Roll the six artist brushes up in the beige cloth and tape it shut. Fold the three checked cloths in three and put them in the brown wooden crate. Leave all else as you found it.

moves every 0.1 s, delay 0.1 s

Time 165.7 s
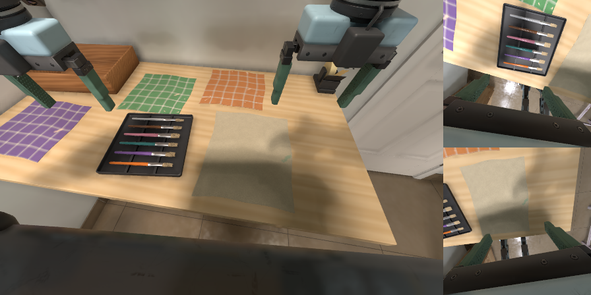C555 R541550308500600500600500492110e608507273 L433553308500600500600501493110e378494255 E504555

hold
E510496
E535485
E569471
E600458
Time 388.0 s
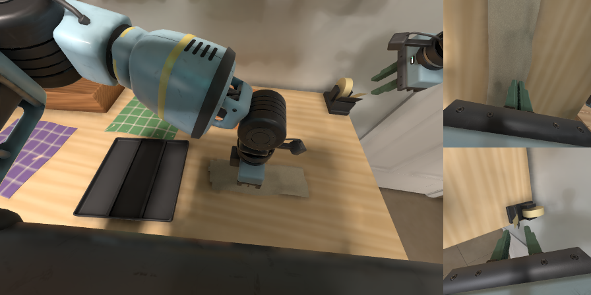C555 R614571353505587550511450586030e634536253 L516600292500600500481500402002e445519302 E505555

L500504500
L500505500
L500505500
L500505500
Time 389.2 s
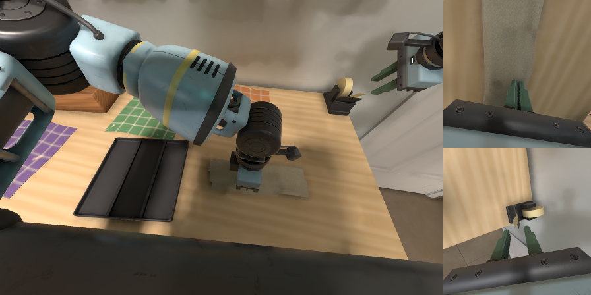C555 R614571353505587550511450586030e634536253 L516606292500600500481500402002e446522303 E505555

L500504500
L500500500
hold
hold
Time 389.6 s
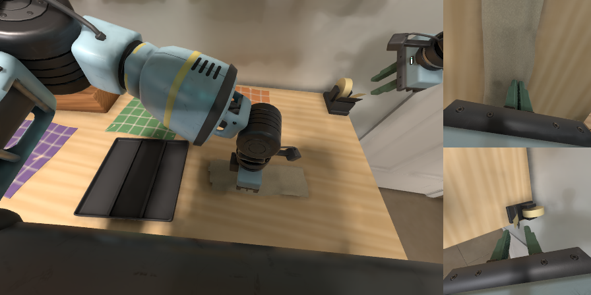C555 R614572353505587550511450586030e634536253 L517606292500600500481500402002e446522303 E505555

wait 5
L500501500
hold
hold
hold
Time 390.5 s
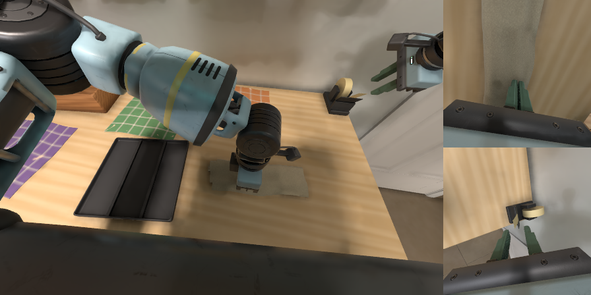C555 R614572353505587550511450586030e634536253 L516607292500600500481500402002e446522303 E505555

hold
L501501503
L501501505
L501501506
L501501506
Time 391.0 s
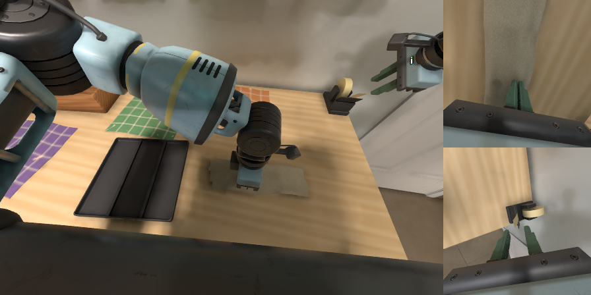C555 R614572353505587550511450586030e634536253 L517606294500600500481500402002e446523303 E505555

L501501506
L501501506
L501501507
L501501507
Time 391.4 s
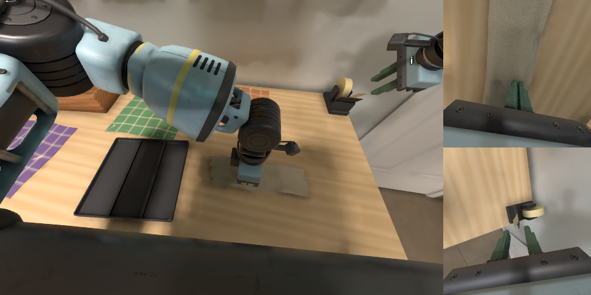C555 R614572353505587550511450586030e634536253 L517606296500600500481500402002e446524303 E505555

L502501506
L502501506
L501501506
L501501506
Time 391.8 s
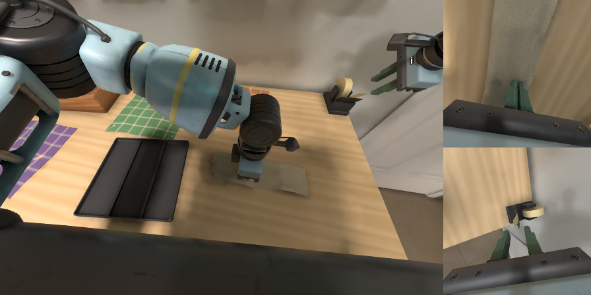C555 R614572353505587550511450586030e634536253 L518606299500600500481500402002e446524303 E505555

L501501506
L501501506
L501501506
L501501506
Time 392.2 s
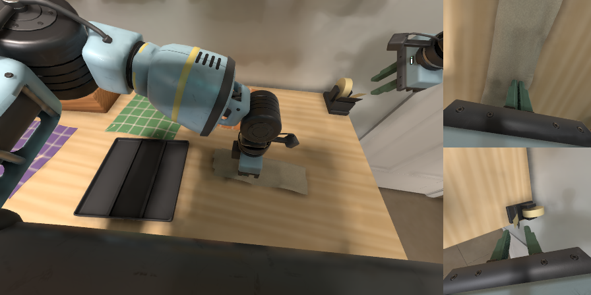C555 R614572353505587550511450586030e634536253 L518606301500600500481500402002e446525303 E505555

L502501506
L502501506
L501501506
L501501506
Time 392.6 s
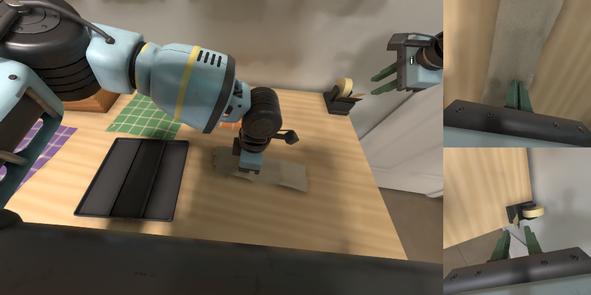C555 R614572353505587550511450586030e634536253 L519606304500600500481500402002e446526303 E505555

L501501506
L502501506
L502501506
L501501506
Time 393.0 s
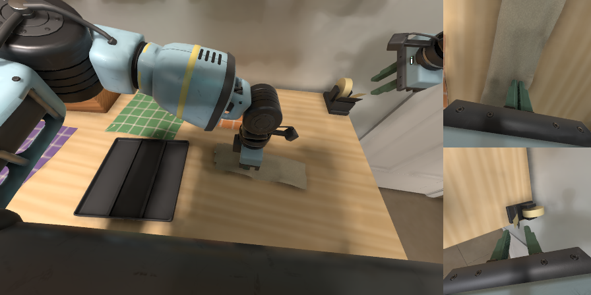C555 R614572353505587550511450586030e634536253 L519606306500600500481500402002e447526303 E505555

L501501506
L501501507
L501501506
L501501505
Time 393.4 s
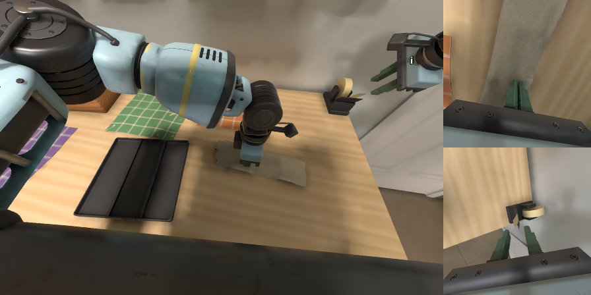C555 R614572353505587550511450586030e634536253 L520606308500600500481500402002e447527304 E505555

hold
hold
L500501501
hold
L500498500
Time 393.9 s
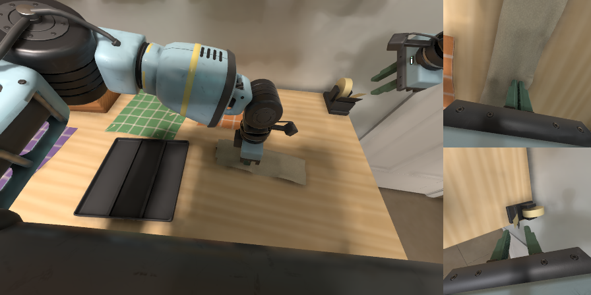C555 R614572353505587550511450586030e634536253 L520606309500600500481500402002e447528304 E505555

L500491500
L501487502500501500517
L503492506500502500500
L505498509499503500532
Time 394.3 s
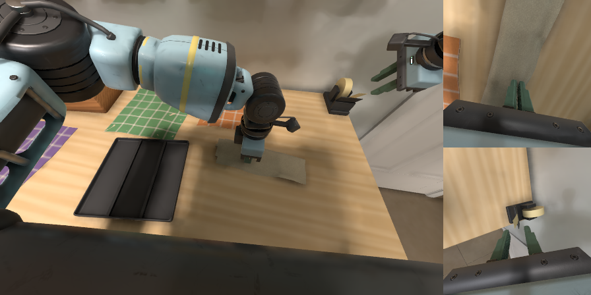C555 R614572353505587550511450586030e634536253 L520603310500600500480500402019e447526303 E505555

L506501510499504500500
L506500510499505500520
L506500510500504500500
L506500511500504500519
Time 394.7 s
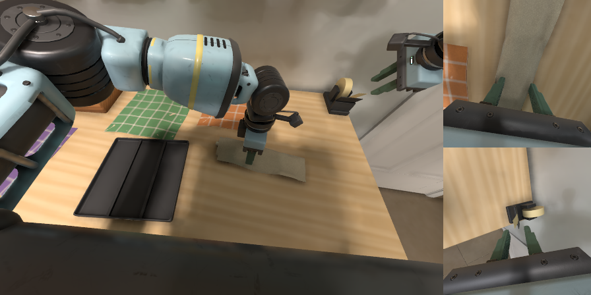C555 R614572353505587550511450586030e634536253 L523603315500600498474498403053e450528303 E505555

L506501511499504500500
L506502509499504500500
L504504505497502501500
L501506502496500501500
